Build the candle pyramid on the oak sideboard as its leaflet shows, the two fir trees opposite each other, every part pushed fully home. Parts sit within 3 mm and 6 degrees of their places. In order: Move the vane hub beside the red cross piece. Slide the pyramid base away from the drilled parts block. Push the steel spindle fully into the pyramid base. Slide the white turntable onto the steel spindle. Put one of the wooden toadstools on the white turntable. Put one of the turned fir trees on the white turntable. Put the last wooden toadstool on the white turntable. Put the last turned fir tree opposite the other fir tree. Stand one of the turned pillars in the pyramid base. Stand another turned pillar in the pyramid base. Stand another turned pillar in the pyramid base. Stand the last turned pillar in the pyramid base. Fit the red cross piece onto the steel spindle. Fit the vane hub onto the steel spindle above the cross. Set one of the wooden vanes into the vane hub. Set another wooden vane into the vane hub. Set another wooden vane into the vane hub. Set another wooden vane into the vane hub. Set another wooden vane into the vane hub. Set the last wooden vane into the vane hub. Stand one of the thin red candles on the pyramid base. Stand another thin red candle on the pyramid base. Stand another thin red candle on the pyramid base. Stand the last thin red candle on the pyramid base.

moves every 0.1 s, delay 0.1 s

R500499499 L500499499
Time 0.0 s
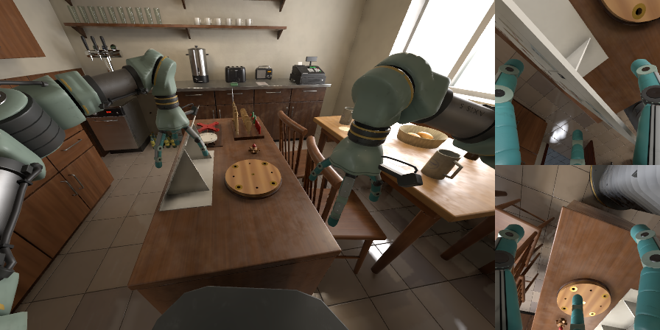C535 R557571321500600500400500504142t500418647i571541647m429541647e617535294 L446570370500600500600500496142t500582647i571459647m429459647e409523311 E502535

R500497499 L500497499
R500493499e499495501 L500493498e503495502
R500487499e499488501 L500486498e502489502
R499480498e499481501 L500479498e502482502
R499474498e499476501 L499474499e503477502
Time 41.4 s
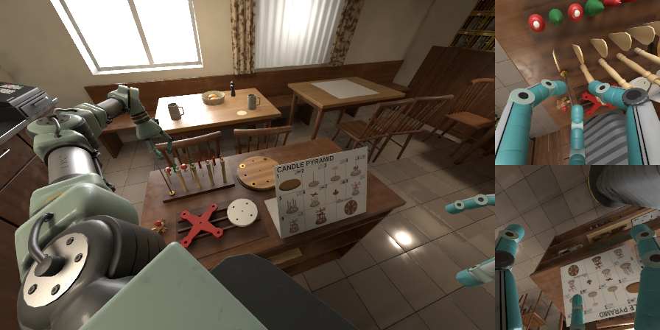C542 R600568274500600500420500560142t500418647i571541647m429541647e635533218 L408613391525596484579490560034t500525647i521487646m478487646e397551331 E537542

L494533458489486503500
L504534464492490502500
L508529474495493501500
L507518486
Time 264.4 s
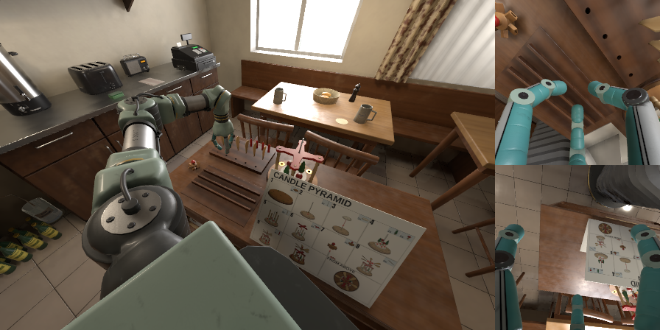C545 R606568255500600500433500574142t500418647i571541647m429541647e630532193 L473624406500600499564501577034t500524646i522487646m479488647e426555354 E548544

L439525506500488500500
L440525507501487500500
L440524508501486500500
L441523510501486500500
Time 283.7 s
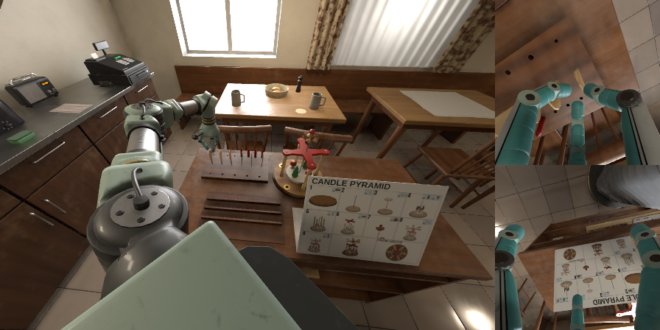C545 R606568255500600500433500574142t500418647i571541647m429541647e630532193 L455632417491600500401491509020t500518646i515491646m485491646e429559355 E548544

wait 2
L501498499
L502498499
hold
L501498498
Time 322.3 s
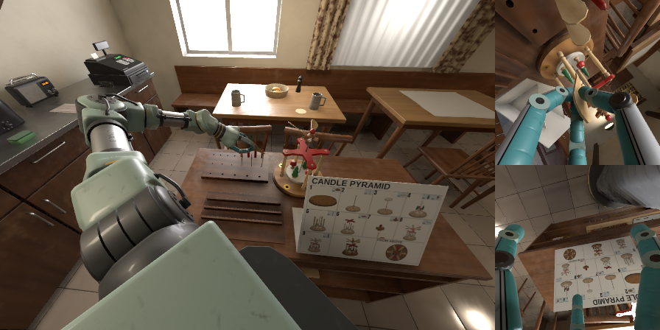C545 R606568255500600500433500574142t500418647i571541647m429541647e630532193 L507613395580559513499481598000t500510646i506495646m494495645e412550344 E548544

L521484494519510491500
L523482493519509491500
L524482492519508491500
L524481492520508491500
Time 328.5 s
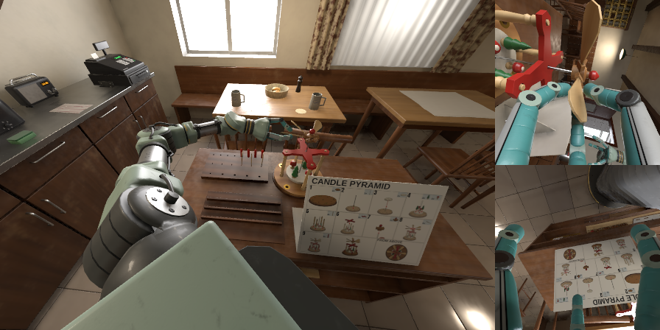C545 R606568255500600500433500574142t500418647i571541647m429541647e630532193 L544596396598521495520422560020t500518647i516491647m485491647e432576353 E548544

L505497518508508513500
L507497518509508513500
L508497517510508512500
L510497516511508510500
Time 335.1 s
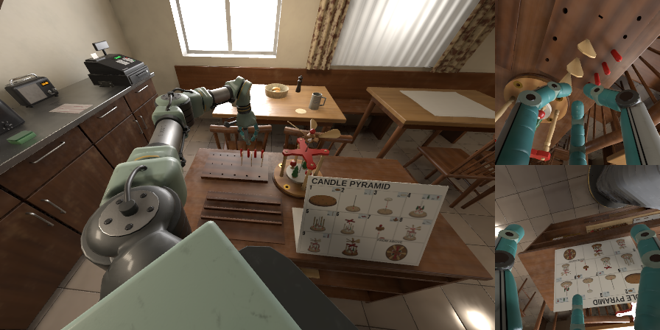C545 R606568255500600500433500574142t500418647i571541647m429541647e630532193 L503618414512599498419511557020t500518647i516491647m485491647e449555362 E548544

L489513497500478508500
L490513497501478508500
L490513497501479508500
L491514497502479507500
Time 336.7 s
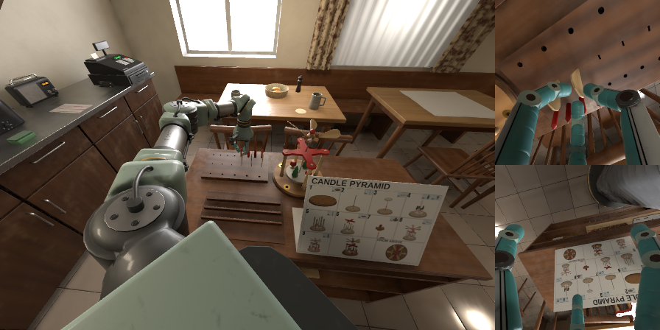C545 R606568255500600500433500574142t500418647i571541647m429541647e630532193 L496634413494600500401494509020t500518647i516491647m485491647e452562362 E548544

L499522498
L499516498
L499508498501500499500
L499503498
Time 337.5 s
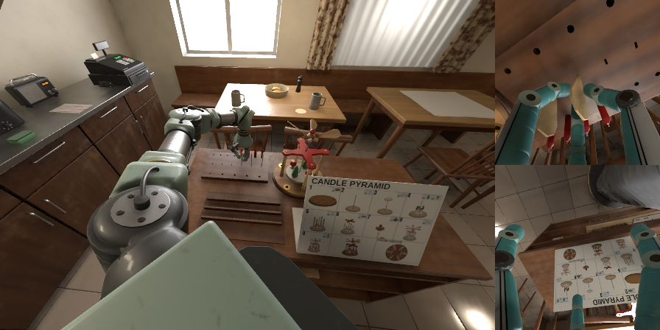C545 R606568255500600500433500574142t500418647i571541647m429541647e630532193 L496644414494600501401494509019t500517647i515491647m485491647e453567362 E548544

Lt500495500i494503499m505503499
Lt500495500i494503499m505503499
Lt500497500m505503500
Lt500501500i495503500m499500500
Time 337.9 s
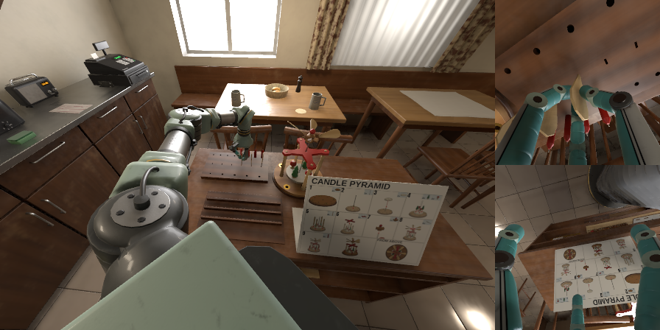C545 R606568255500600500433500574142t500418647i571541647m429541647e630532193 L496644414494600501401494509006t500511647i509494647m491495647e453567362 E548544

Lt500497498i498502498m502502498
Lt500492496i494505495m506504495
Lt500488494i491506493m511507493
Lt500488494i490507493m511507493
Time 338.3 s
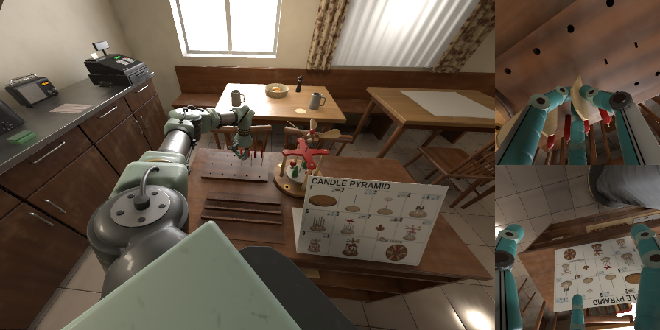C545 R606568255500600500433500574142t500418647i571541647m429541647e630532193 L496644414494600501401494509003t500511647i506495646m492495646e453567362 E548544

Lt500489495
hold
Lt500490495m509508494
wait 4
L500498499
Li491508493
hold
hold
hold
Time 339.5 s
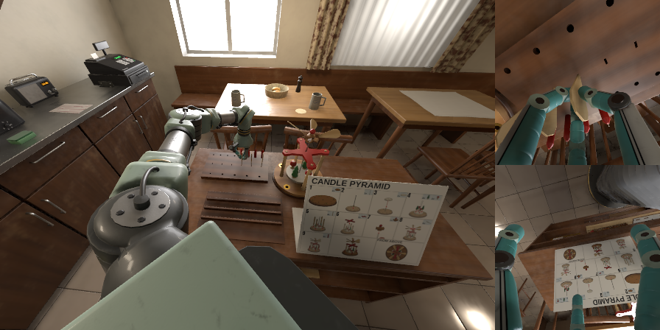C545 R606568255500600500433500574142t500418647i571541647m429541647e630532193 L496644414494600501401494509000t500510647i506496646m494495645e454567362 E548544

Le504506500
Le503510499
Le503515498
L500498498i492509494m508508494e503517497
Li490507494m510507494e504518497
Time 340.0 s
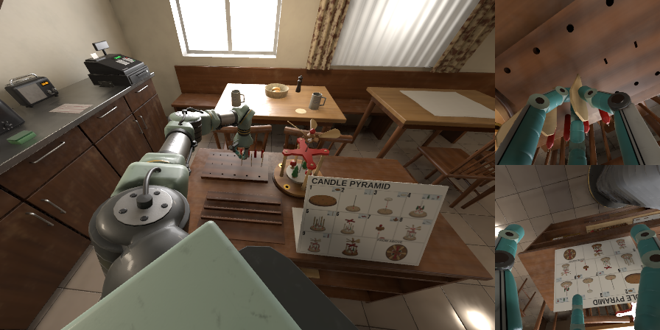C545 R606568255500600500433500574142t500418647i571541647m429541647e630532193 L496644414494600501401494509000t500510647i506496645m494495645e453569361 E548544

Le505516498
Le505516497
Le506516497
Le507516497
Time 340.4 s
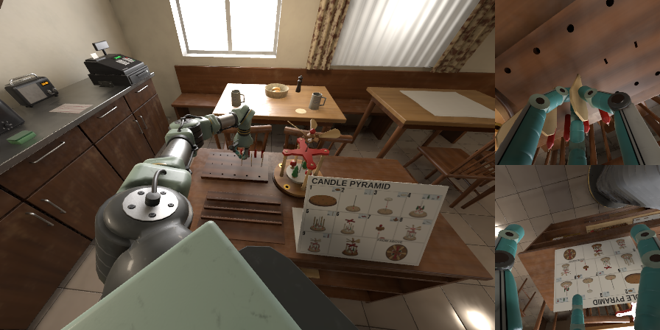C545 R606568255500600500433500574142t500418647i571541647m429541647e630532193 L496644414494600501401494509000t500510647i506495646m494495646e453574360 E548544

Le509516497
Le508515497
hold
hold
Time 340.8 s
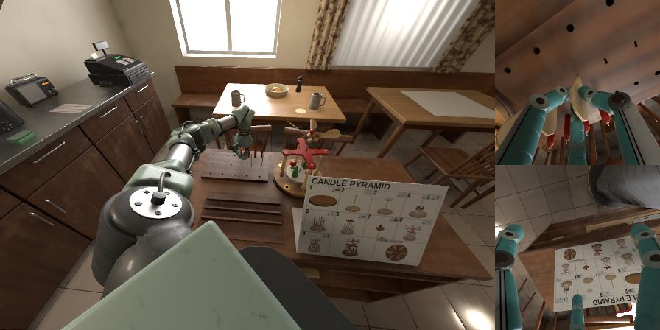C545 R606568255500600500433500574142t500418647i571541647m429541647e630532193 L496644414494600501401494509000t500510647i506495646m494495646e454579359 E548544

hold
hold
L500491499
L501484498e500487504
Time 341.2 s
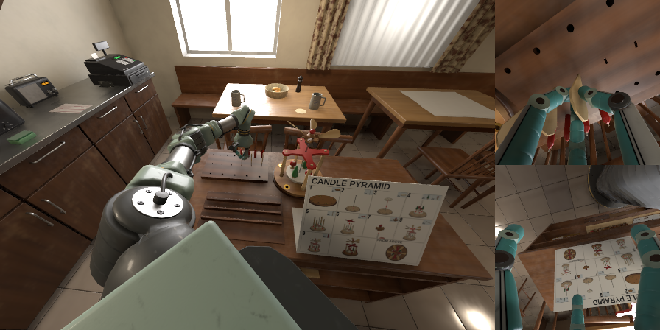C545 R606568255500600500433500574142t500418647i571541647m429541647e630532193 L496644414494600501401494509000t500510647i506495646m494495646e454581358 E548544

L501472497500501499500i489508493e496478506
L501466494500503498500e491476505
L502463486501509495500
L503466479502515492500
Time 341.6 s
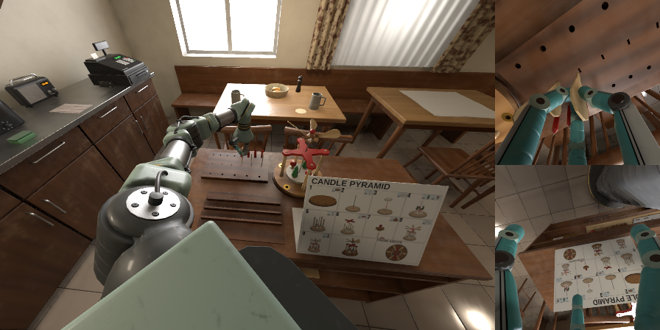C545 R606568255500600500433500574142t500418647i571541647m429541647e630532192 L496635413496600501401496512000t500510647i505496646m494495646e452575360 E548544

L504468476502519490500
L506470476502520489500
L507472478503520489500
L508475480504520489500
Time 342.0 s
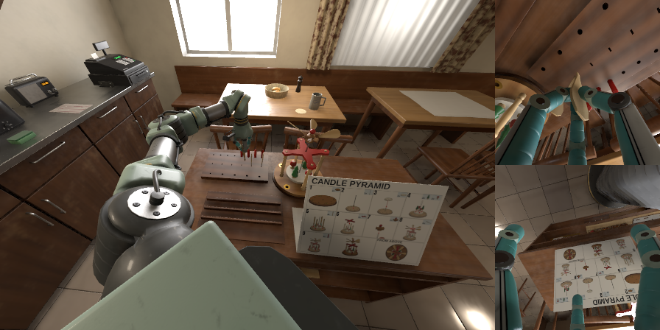C545 R606568255500600500433500574142t500418647i571541647m429541647e630532193 L499624405508600504406506534000t500510647i505496646m494495646e441570358 E548544

L509476482505519489500
L509477483505519489500
L509478485506519489500
L509479486506520489500
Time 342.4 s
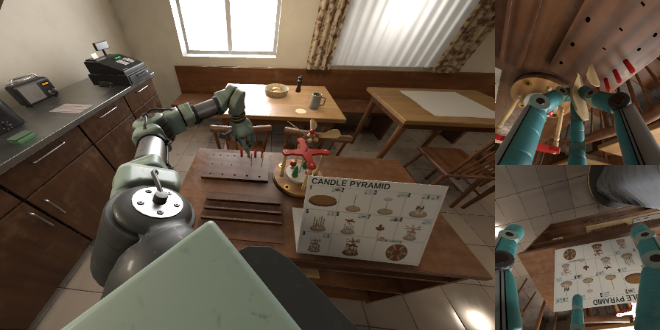C545 R606568255500600500433500574142t500418647i571541647m429541647e630532193 L502616400522597506418515555000t500510647i505496646m494495646e432567355 E548544

L509481487507520489500
L510483489508519490500
L510485491509518490500
L511485492510518490500
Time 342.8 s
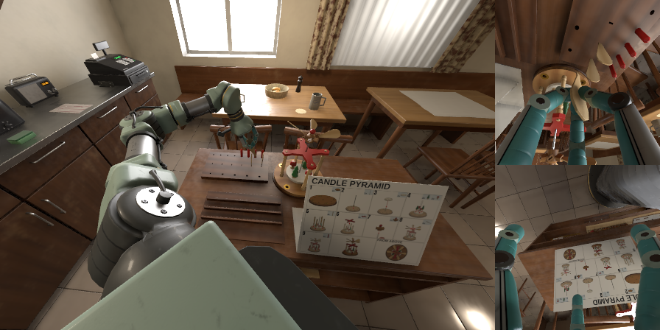C545 R606568255500600500433500574142t500418647i571541647m429541647e630532193 L506610396536593508436519575000t500510647i505496646m494495646e426564353 E548544

L511487493510518490500
L512488495511517490500
L512489495511517490500
L512489496512517490500
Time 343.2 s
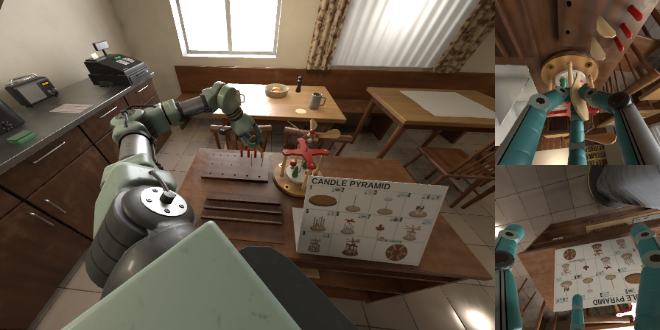C545 R606568255500600500433500574142t500418647i571541647m429541647e630532193 L511606394549587510456515589000t500510647i505496646m494495646e422562351 E548544

L512490496513517490500
L512491496513516490500
L512491496514516490500
L512491497514515491500
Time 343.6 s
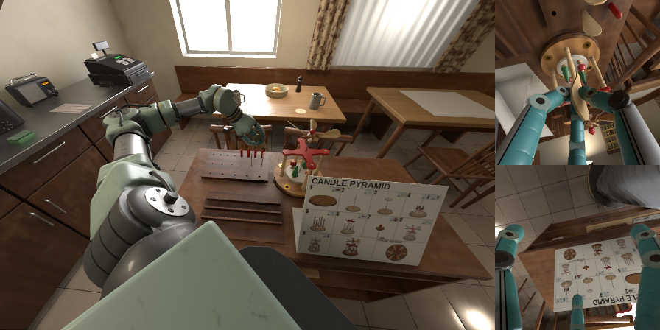C545 R606568255500600500433500574142t500418647i571541647m429541647e630532193 L515603393561578511476504597000t500510647i505496646m494495646e420561350 E548544

L512492497515515491500
L512493497515514491500
L512493497516514491500
L512493497516513491500
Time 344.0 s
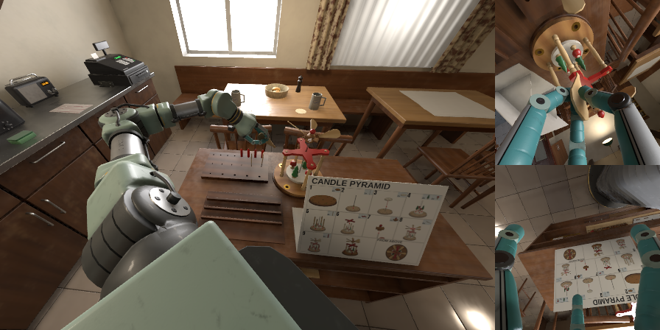C545 R606568255500600500433500574142t500418647i571541647m429541647e630532193 L520600393572569512494488599000t500510647i505496646m494495646e418560349 E548544

L512493497517512491500
L512493496518512490500
L512493495518511491500
L512493494518511491500
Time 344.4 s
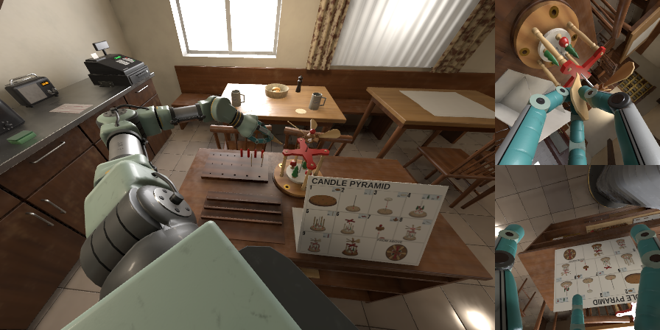C545 R606568255500600500433500574142t500418647i571541647m429541647e630532193 L525598392581557514507468594000t500510647i505496646m494495646e417560348 E548544

L512493494518510491500
L512493494519510491500e501513499
L511493493519509491500
L511492492519509491500
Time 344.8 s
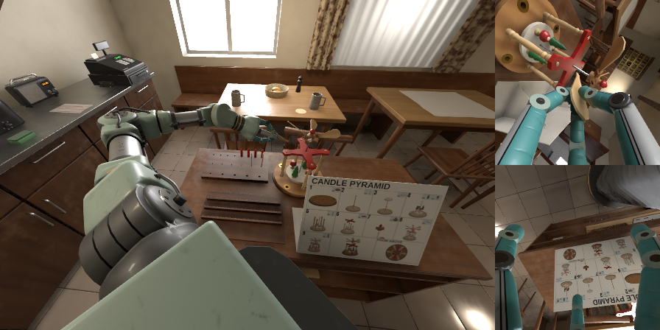C545 R606568255500600500433500574142t500418647i571541647m429541647e630532193 L530596391588545515514446583000t500510647i505496646m494495646e416561347 E548544

L510491490520508491500
L510491489520507491500
L513494491517505493500
L515497494512504495500
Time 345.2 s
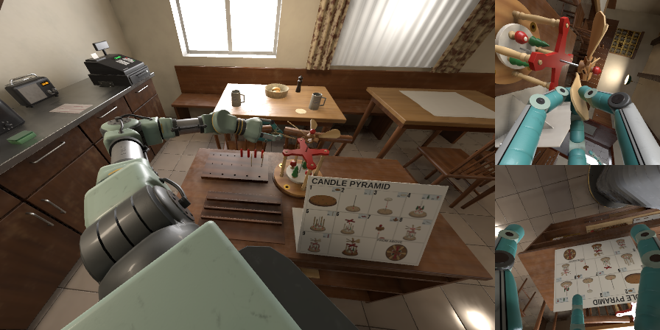C545 R606568255500600500433500574142t500418647i571541647m429541647e630532193 L534593388594531515514427567000t500510647i505496646m494495646e416566347 E548544

L513498497
L507499498503501498500
hold
Li489508492
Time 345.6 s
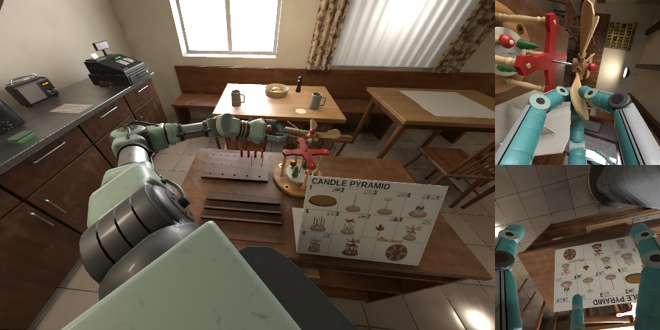C545 R606568255500600500433500574142t500418647i571541647m429541647e630532193 L538593387595527515513421560000t500510647i505496646m494495646e418572347 E548544

hold
L499498498
Li490507493
L498498499
L498499499
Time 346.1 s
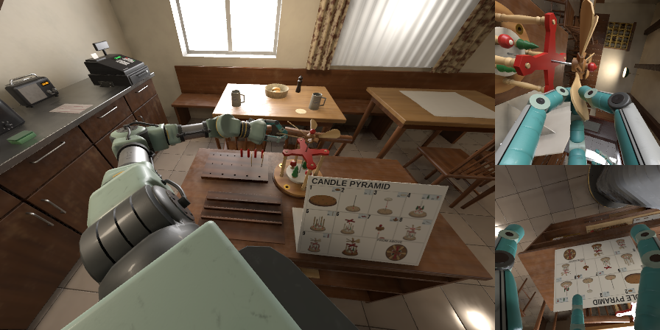C545 R606568255500600500433500574142t500418647i571541647m429541647e630532193 L538593387595526515512421560000t500510647i505496646m494495646e418572347 E548544

hold
hold
L499498498
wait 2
L502500501500501498500
L504501503499501496500
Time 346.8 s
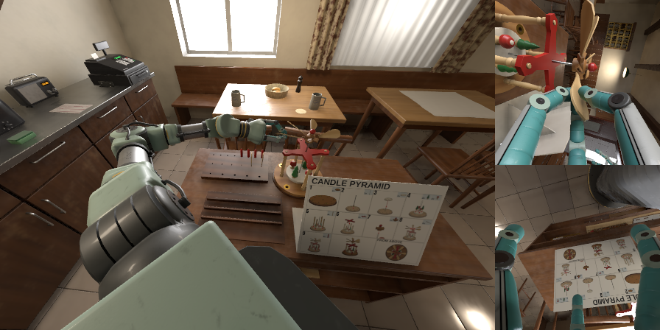C545 R606568255500600500433500574142t500418647i571541647m429541647e630532193 L537593387595526515512421560000t500510647i505496646m494495646e418572347 E548544

L504502502499501496500
hold
hold
hold
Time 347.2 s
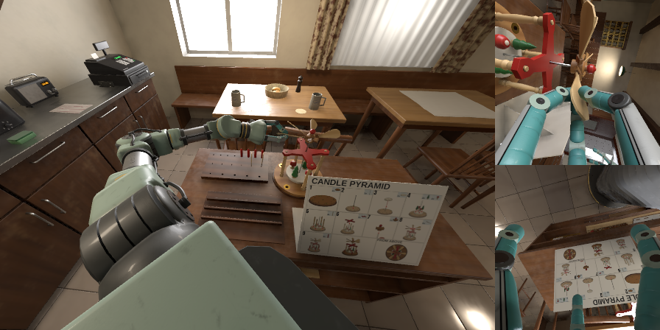C545 R606568255500600500433500574142t500418647i571541647m429541647e630532193 L539594388596523514510421561000t500510647i505496646m494495646e420578346 E548544

hold
hold
L500498500499501499500
L500498500498501498500
L502499500498501498500
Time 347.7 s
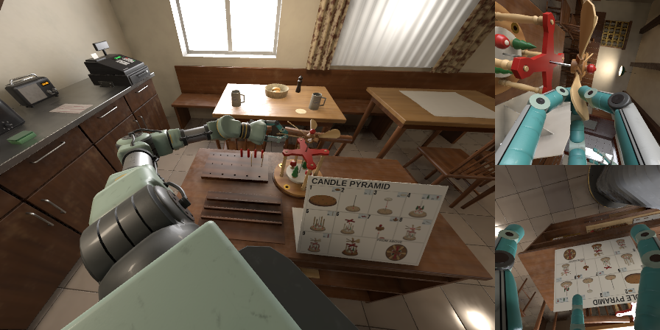C545 R606568255500600500433500574142t500418647i571541647m429541647e630532193 L539593389596523513510421561000t500510647i505496646m494495646e420578346 E548544

L504500500
L506500499
L505500499
L505499499
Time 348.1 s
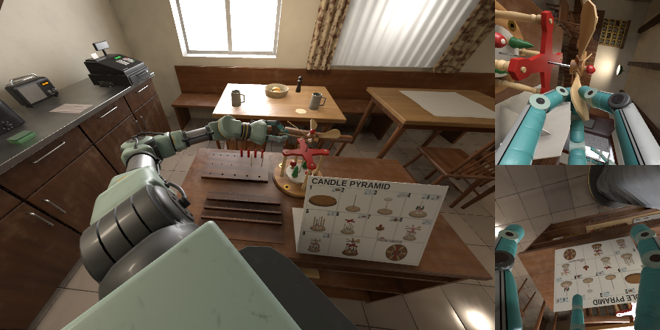C545 R606568255500600500433500574142t500418647i571541647m429541647e630532193 L540594389597521512509422562000t500510647i505496646m494495646e422581346 E548544

L504500499
hold
hold
hold
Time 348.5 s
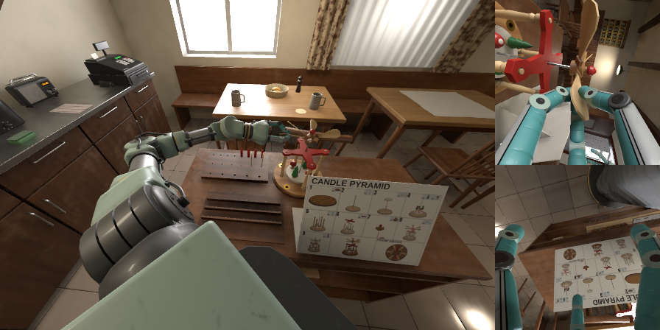C545 R606568255500600500433500574142t500418647i571541647m429541647e630532193 L542594389597521512509422562000t500510647i505496646m494495646e423581347 E548544

L502499499
L505500499
L507500499
L507500499
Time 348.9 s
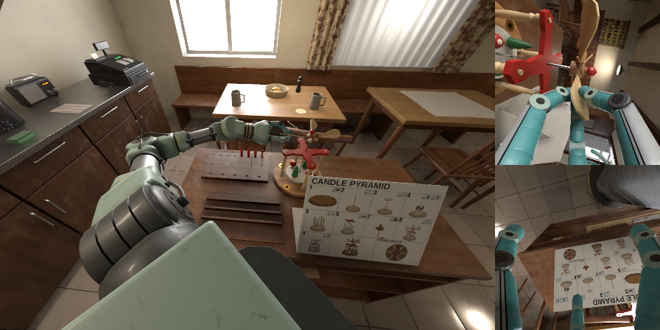C545 R606568255500600500433500574142t500418647i571541647m429541647e630532193 L543595389597521512509422562000t500510647i505496646m494495646e424582347 E548544

L505500499
L503499499t500492496i492506495m508505495
L501499499t500497499i497502499m503502499
Lt500501500i501500500m499500500
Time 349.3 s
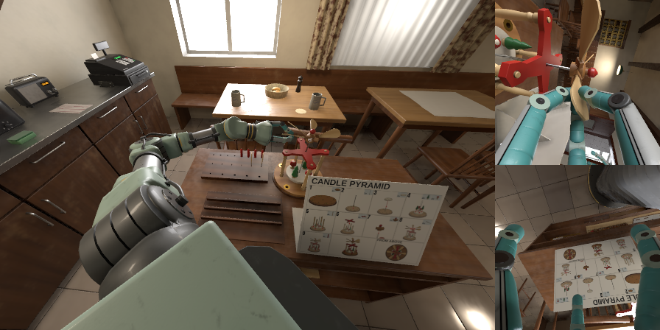C545 R606568255500600500433500574142t500418647i571541647m429541647e630532193 L545595390597521512509422562001t500510647i505495646m494495646e426583348 E548544

Lt500502500i502499500m498499500
L500498498t500503499i503499499m497499499
Lt500504499i504498499m496498499
Lt500506499i507497500m494497500
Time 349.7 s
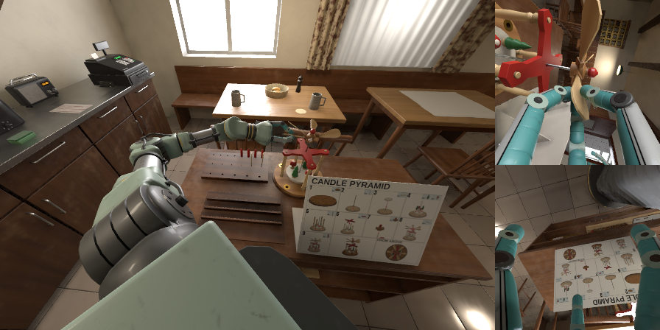C545 R606568255500600500433500574142t500418647i571541647m429541647e630532193 L545595390597521512509422562006t500513647i508494646m491494645e426583348 E548544

Lt500504500m495497501
Li505498501m496498501
hold
L499499499
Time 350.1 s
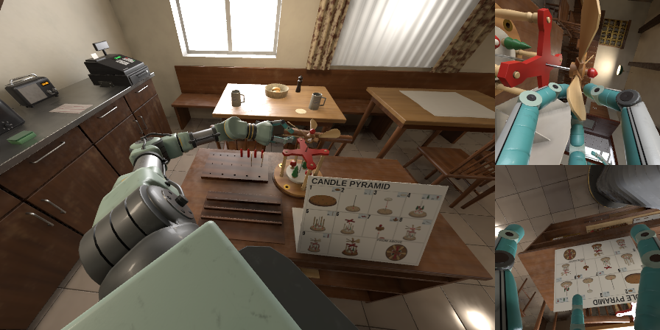C545 R606568255500600500433500574142t500418647i571541647m429541647e630532193 L545595390597521512509422562018t500518646i514491646m486491646e426583348 E548544

L498499501500503500500
L497499504500506500500
L498498509501510501500
L499498513501512504500
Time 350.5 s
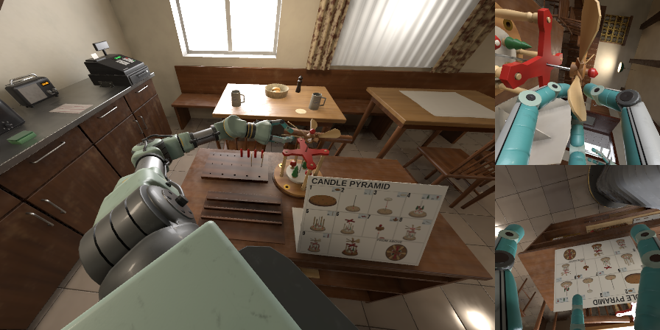C545 R606568255500600500433500574142t500418647i571541647m429541647e630532193 L544595391597521508512422562019t500518646i515491646m485491646e427584348 E548544

L501498517503512507500
L502498519505510510500
L504498519507509512500
L505497519508509513500
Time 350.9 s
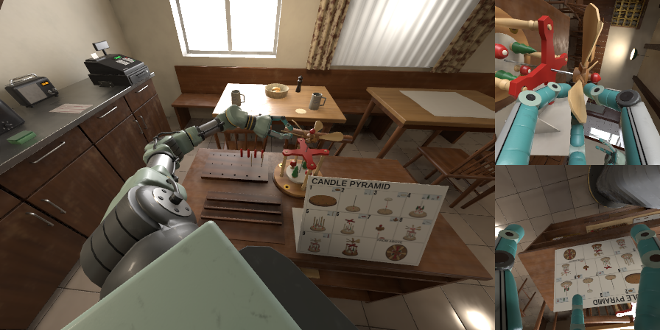C545 R606568255500600500433500574142t500418647i571541647m429541647e630532193 L545596397595530495527422556019t500518646i515491646m485491646e435585351 E548544

L506496519509509512500
L508496518510508511500
L510496517511508511500
L512497516512508510500
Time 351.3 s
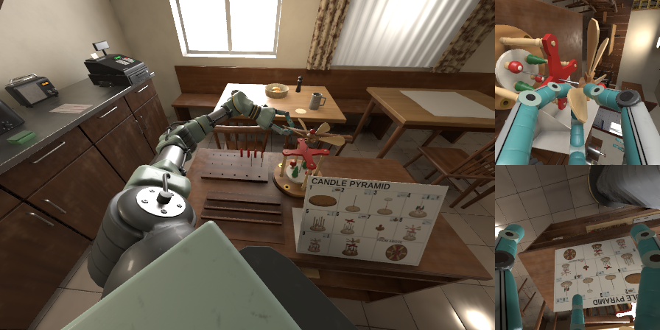C545 R606568255500600500433500574142t500418647i571541647m429541647e630532193 L547595404589544489544421543019t500518646i515491646m485491646e446579357 E548544

L513496515512508509500
L514497514513508507500
L514496511512508506500
L513497509511507505500
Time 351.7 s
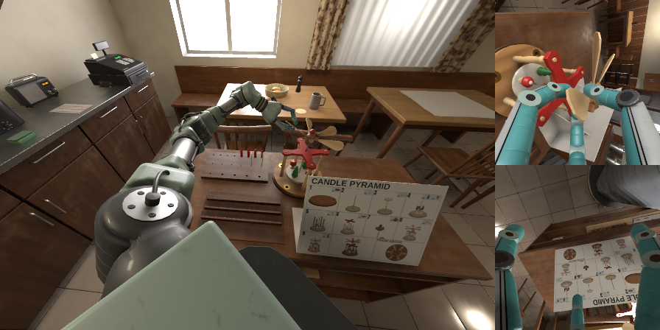C545 R606568255500600500433500574142t500418647i571541647m429541647e630532193 L552595410583554488555421526019t500518646i515491646m485491646e458573361 E548544

L510497505509505503500
L507498503507504502500
L504498501
hold
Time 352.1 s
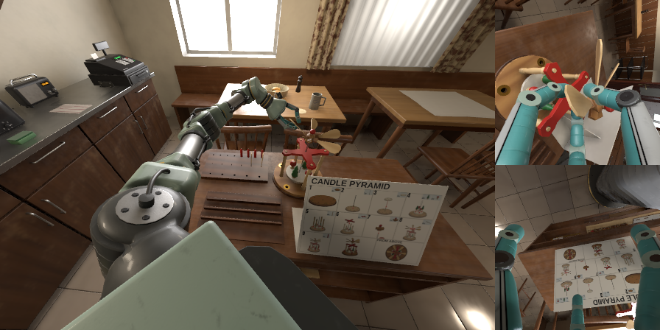C545 R606568255500600500433500574142t500418647i571541647m429541647e630532193 L555595412580558488560421514019t500518646i515491646m485491646e466570362 E548544

hold
hold
L490492499
L481485500500499500500i501500500m499500500
L476481502497497502500
